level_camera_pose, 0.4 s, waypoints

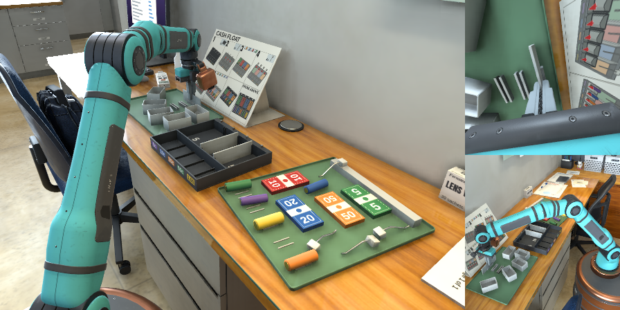R -168 521 1379, 0 100 0, 82 0 58, 3. Camera 561, 0 50 87, 100 0 0
R458630595500600500582500558003

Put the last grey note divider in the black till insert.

R459622593500600500580500560000
